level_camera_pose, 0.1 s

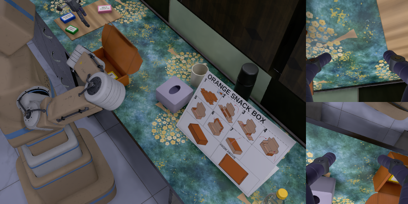R -191 1045 793, 9 99 11, -79 1 61, 63, tips 0 -40 146, 0 39 147. L -349 1062 1330, 36 93 9, -30 3 95, 78, tips 0 48 146, 0 -47 147. Base. Camera 2006, 0 80 60, 100 0 0
R452761448509599511421501561063t500500500i500500500 L413766582536593509470503595078t500500500i500500500 B500500500

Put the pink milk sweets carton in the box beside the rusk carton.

L413768596539592509474502596079
